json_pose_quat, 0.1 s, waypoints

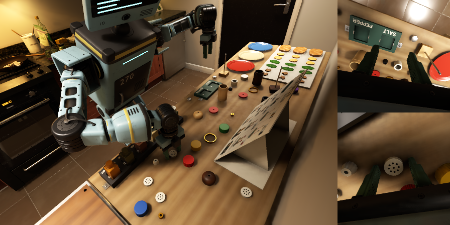R 504 -193 853, 1 1 -100, 22 98 1, 55. L 345 378 1044, 1 1 -100, -9 100 1, 55. Base. Camera 844 -543 1479, -53 56 -64, 78 62 -10
{"right": {"position": [0.504, -0.193, 0.853], "rotation": [0.004, 0.109, 0.994, 0.004], "gripper": 0.055}, "left": {"position": [0.345, 0.378, 1.044], "rotation": [0.004, -0.043, 0.999, 0.004], "gripper": 0.055}, "base": [0.000, 0.000, 0.000]}

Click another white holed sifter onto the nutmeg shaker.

{"right": {"gripper": 0.026}, "base": [0.001, 0.000, 0.000]}
